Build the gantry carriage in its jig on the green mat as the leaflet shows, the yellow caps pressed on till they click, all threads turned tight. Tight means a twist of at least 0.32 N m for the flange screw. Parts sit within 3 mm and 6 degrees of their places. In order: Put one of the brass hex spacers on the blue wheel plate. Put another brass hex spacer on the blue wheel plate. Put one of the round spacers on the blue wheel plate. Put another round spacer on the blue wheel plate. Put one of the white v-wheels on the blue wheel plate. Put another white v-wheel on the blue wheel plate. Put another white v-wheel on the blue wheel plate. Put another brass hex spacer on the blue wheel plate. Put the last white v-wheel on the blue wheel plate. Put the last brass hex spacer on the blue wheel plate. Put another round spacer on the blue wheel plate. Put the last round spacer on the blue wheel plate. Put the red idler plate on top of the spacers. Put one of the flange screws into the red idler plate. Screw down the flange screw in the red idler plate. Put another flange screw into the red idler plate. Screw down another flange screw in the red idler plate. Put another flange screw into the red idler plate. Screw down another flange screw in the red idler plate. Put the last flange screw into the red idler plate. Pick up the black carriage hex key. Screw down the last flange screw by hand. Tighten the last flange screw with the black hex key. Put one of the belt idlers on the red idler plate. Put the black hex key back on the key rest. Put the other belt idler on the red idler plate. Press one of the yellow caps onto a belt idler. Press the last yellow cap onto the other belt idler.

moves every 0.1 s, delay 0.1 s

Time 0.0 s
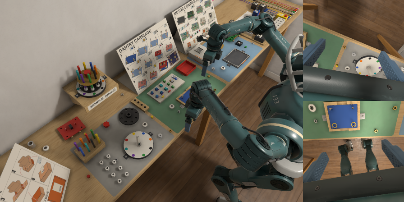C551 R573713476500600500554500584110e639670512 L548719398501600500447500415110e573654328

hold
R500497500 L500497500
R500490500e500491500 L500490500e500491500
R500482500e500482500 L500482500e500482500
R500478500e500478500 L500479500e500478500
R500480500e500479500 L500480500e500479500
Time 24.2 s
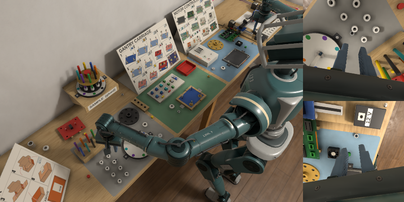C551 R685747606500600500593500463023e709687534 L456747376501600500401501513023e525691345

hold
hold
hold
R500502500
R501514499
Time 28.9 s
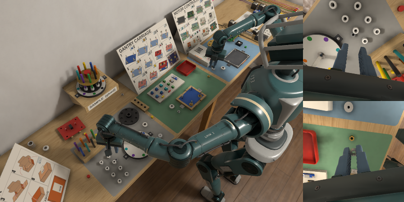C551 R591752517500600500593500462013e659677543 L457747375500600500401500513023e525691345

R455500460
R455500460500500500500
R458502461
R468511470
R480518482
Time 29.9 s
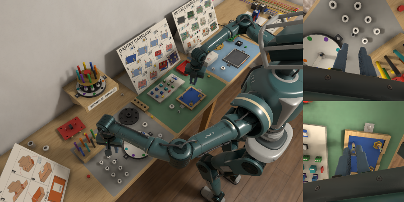C551 R561757490500600500592500462013e622681528 L457747375500600500401500513023e525691345

hold
R499506499
R498511497500501500500
R498510498
R499507500 L500502500500501500500
R500506500 L501513501500505500500
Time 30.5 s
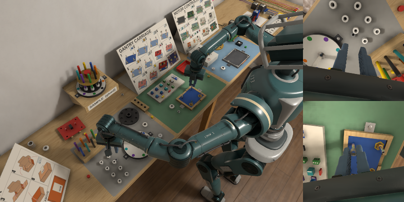C551 R560761489500600500592500461013e621683527 L457747375500600500401500513023e525691345

R500506500 L501527502500510500500
R500505500 L501535502500513500500
R500504500 L501537502500514500500
L501535502500511500500
L500532501501506500500
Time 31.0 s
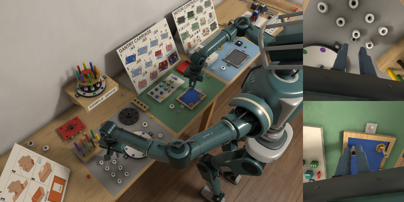C551 R561764489500600500592500461013e621685527 L457763376500600499406500533023e524695347

L500526501501503500500
L500519500
L500509500
hold
hold
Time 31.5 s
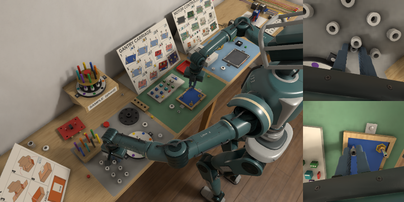C551 R561764489500600500592500461013e621685527 L457773376500600500407500537023e523698348

R499507500 L500503500499500500477
R499513500
R500515500 L500503500500500500500
R500514500500500500510
R499508500500500500506
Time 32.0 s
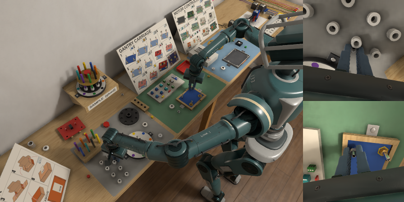C551 R561769489500600500592500461013e620688527 L457773376500600500407500537013e523698348

R499503500
hold
L500500500
L501489502
L503477507
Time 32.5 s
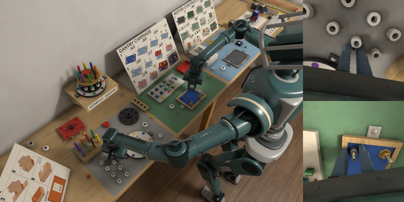C551 R560770489500600500592500461021e620688527 L457773376500600500407500537012e523698348

R501501499 L509473522
R501498499 L515477538e497489503
R501485499e503488501 L519479548e497491509
R501469501500500500521 L521479550e495494510
R508460507 L526482549500499500500
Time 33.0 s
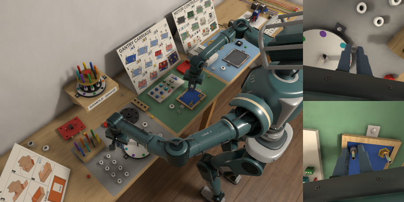C551 R561765489500600500592500461019e621684527 L465759394500600500407500537012e522693350

R517460515 L529485549
R530473527 L533487548
R540490536 L537491545
R545499540 L541495543501501500500e494497513
R546501540 L544497540e495496515
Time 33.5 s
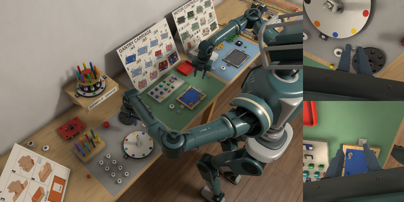C551 R576751502500600500592500461040e643677539 L483752421500600499407500537012e519691357

R545501540 L545499538
R545501540 L545501537
R545500540 L546501538
R546500540 L546500538
R545500540e556506496 L546500537e494495534
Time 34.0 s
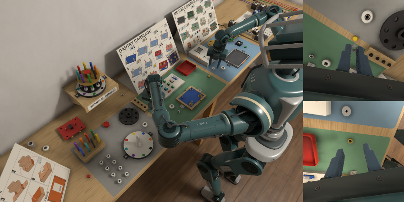C551 R598752523500600500592500461040e669679544 L505752440500600500407500537012e517692367

R543502538e550507493 L546500537
R534508530e536508493 L546499538501501500500
R523514520 L546500538
R510510510 L545502537
L544503536
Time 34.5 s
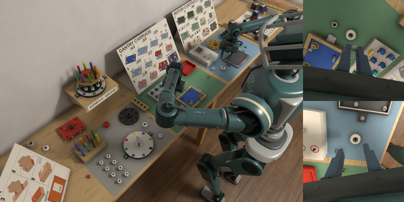C551 R619755540500600500592500461040e692683541 L531752461499600500408499538012e515690389

R500501500500500500500 L535509528
L524515519e507506526
L511511509e504503513
L503503503e501501503
L500500500e500500500
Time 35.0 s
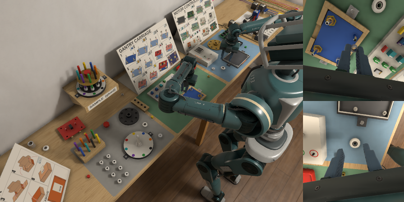C551 R619756541500600500592500461040e693683541 L547756474500600499408500538012e519693406

hold
L499501499
L497505497
L496511495
L498510496
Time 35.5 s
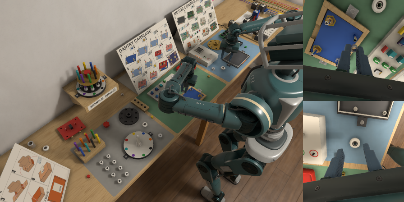C551 R619756541500600500592500461040e693683541 L546758474500600500408500538012e518694405

L500507498
L500506500
R500502499 L499506500
R499513496 L500505500
R497526493 L500504500
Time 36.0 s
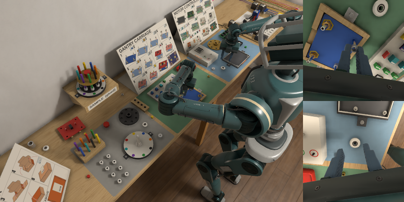C551 R619757541500600500592500461040e692684541 L546762473500600500408500538012e518696405

R497532493
R498531495 L500501500500501499500
R500526498
R500519500 L500500500500500500500
R500510501
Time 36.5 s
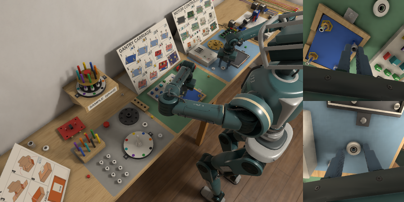C551 R618773538500600500592500461040e687689543 L546763473500600500408500539012e518696405

hold
R500502500
hold
R500502500500500500460 L500501500
L500506500
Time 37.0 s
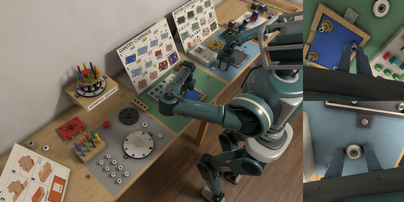C551 R618774538500600500592500461040e687689543 L546763473500600500408500539012e518696405

L500513500
L500515501
L500513501500500500510
L500508500500500500506
hold
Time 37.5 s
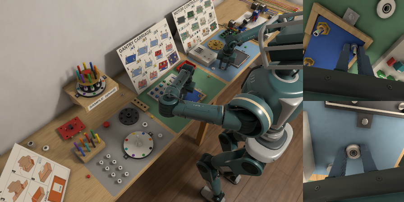C551 R618774538500600500592500461029e687689543 L546769473500600500408500539021e519699405

hold
R500500500
R500488500
R500473499
R496460494e505485498
R491455487e497482499 L500498500
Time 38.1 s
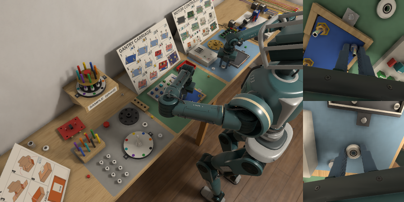C551 R618766538500600500592500461029e689685542 L546769473500600500408500539019e519699405

R480464475e481482502 L499486500
R470478462 L498472499500500500521
R465489456 L493463495e496478491
R464497454 L486461489
R464500453 L473474478
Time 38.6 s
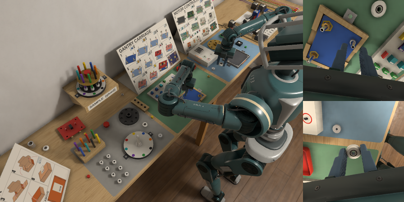C551 R604752520500600500592500461029e670678544 L544756471500600500408500539035e517691401

R464500453 L462490468
R463500454e443494489 L457499464
R464500454e443495484 L456501464
R464500454e446498480 L456501464
R466502456e450502477 L456500464
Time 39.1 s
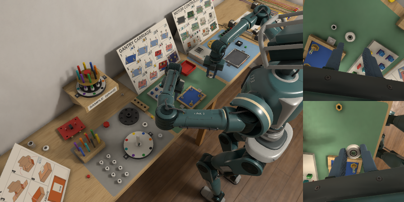C551 R586752496500600500592500461029e644675539 L525752455500600500408500539039e515690382

R475510468e463506481 L456500464
R485517481 L457500464
R493513492 L457500465
R497506498 L459501466499500500500
L468507473
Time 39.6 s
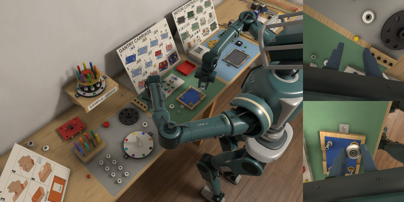C551 R574757481500600500592500461029e626678530 L501752435500600501408500539039e518691362

L479512483
L490509492
hold
hold
hold
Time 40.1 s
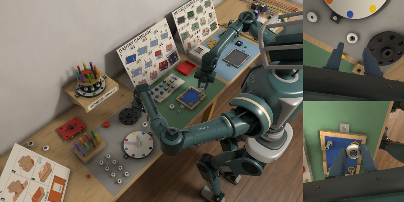C551 R574757481500600500592500461029e626679530 L491755427501600500408500539039e519693358

hold
hold
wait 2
R498506493
R496512488
R496511491
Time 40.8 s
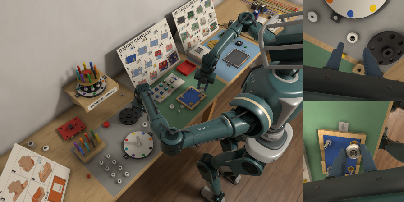C551 R573760478500600500592500461029e623680528 L491755427500600500408500539039e519693358

R498507497
R500505500
R500505500 L501502500
R500505500 L501514500
R500505500 L502527499e499505503
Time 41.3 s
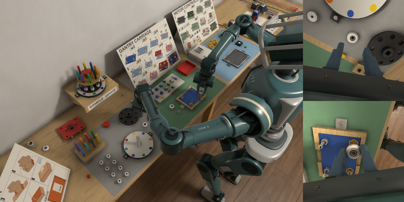C551 R573763477500600500592500461029e622682528 L491758427500600500408500539039e519693358

L502532499e499507504
L501531500e499508504
L501526500
L500518500
L500509500
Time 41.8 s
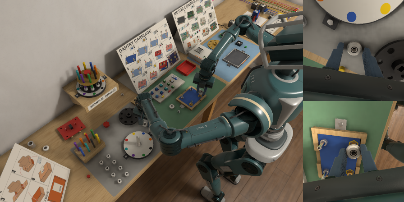C551 R573764477500600500592500461029e622683528 L492773427500600500408500539039e518697360

hold
hold
R500507501 L500502500500500501460
R500512501
R500513500
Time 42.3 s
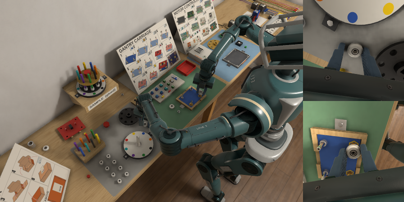C551 R573766477499600500592501461029e622683528 L492773426500600500408500539031e518697360

R500511500
hold
R500503501 L498501500
L498491501
L499478501
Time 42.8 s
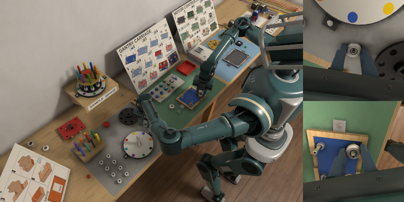C551 R573768477500600500592500461029e621685528 L492772427500600500408500539028e519697360

L502465502
L504459505
L512460514
L520464522e497487513
L522474524e495489518
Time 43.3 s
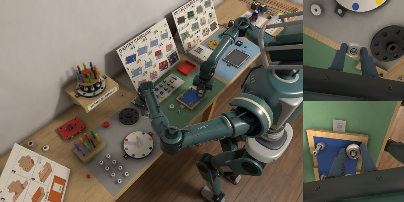C551 R573768477500600500592500461029e621685528 L497751432499600500408499539028e518691361

L520484522e496492517
L512493513e498496509
hold
hold
hold
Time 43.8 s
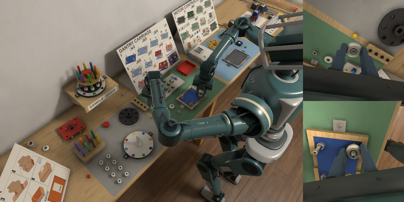C551 R573768477500600500592500461029e621685528 L503747438500600500408500539028e517689365

hold
hold
L499501500
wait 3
R500503501500500500510
R500503501500500500506 L499500500500499500500
hold
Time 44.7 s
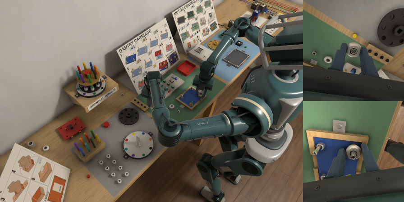C551 R573769477500600500592500461035e621686528 L502747438500600500408500538028e517689365

hold
hold
R500497500 L502500502
R500485500 L509501507
R502471501500501500500 L518502514
R509462506500507500500 L528503523
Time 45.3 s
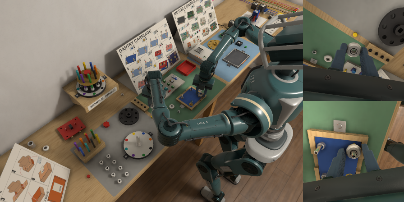C551 R573764477500600500592500461035e623682528 L505747440500600500408500538028e516689368

R519460514500513500500 L536504530
R532472524500517500500e538477518 L541505533
R542487531500519499490 L543505534
R546494534500520499500 L544505535
R547495535500520500500 L543505535e503499543
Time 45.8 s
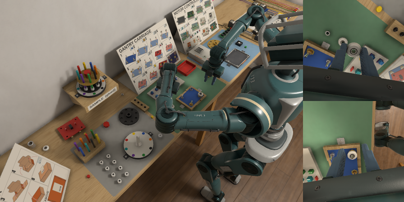C551 R586750487500600500580500440034e639673536 L523749456499600499408500538028e515690382

R547495535500519500500 L543505535
R547495535500519499500 L541506533501500499500
R547495535500520499500e569505502 L530512524
R547495535500520499500 L518518514
R547495535501519499500 L508513506
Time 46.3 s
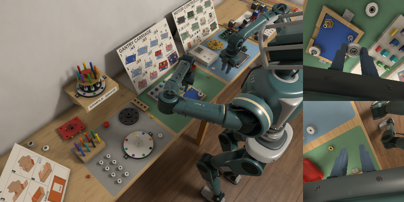C551 R615746509499600499548500412025e685676542 L546754474500600499408500538028e518692406

R547496535501519499500
R547495535500520499500
R547495536500520499500
R547495537500519499500 L500500500
R547495536500519499500
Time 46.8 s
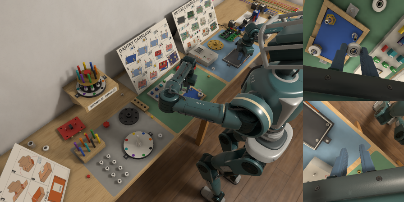C551 R638744526499600499516500401025e713688532 L547757475500600500408500538028e519693406

R547495536501520499500e533527468
R548495536501520499500e526525470
R548494536500519499500e518521475
R547494536500519499500e515511479
R546495536500519499500e513499483
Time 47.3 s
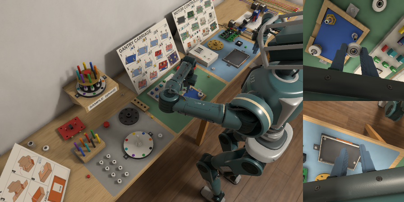C551 R664741546499600499478499402025e731702515 L547757475500600500408500538028e519693406

R544495534500518499500e510493487
R535495527501514499500e507492491
R525497519501510499500e504495495
R517498514500507499500
R513498511500506499500
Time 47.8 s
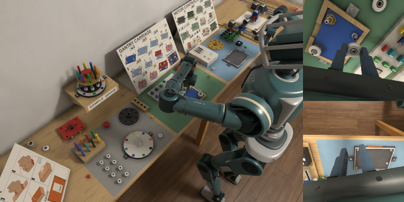C551 R685738562499600500449499414025e735701508 L547757475500600500408500538028e519693406

R507499506
hold
hold
R500500500
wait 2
L500499500
hold
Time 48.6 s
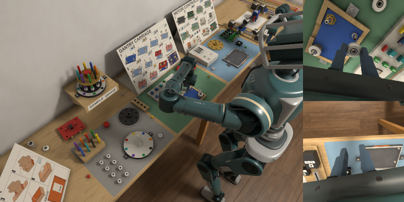C551 R687738564500600500446500416025e735700508 L547757475500600500408500538028e519693406

hold
hold
L498506495
L496511490
L497511492
L499508497
